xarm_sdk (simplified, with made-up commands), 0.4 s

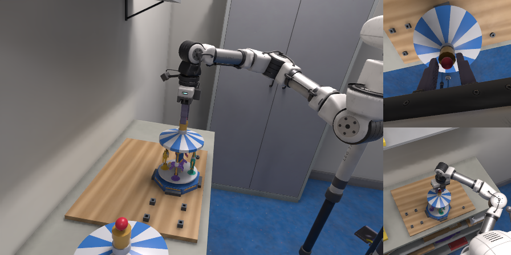R 758 -76 282, 0 1 -100, -2 -100 -1, 33. Base. Camera 681 696 611, 6 -91 -42, -99 -12 12
arm.set_servo_cartesian([757.8, -75.6, 281.7, -179.2, 0.3, -1.4])
arm.set_gripper_position(254)
base.move(0.0, 0.0, 0.0)

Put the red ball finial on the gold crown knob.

arm.set_servo_cartesian([757.7, -76.6, 290.7, -179.2, 0.3, -1.4])
